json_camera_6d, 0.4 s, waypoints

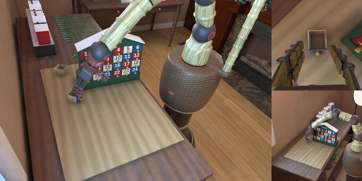R -288 -7 1006, -50 57 66, 29 -60 74, 59. Camera 778, 11 -75 -65
{"arm": {"position": [-0.288, -0.007, 1.006], "rotation": [-0.816, -0.563, -0.136, 0.292, -0.602, 0.743], "gripper": 0.059}}

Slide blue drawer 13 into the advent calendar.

{"arm": {"position": [-0.304, 0.021, 1.039], "rotation": [-0.819, -0.558, -0.136, 0.293, -0.609, 0.737], "gripper": 0.059}}
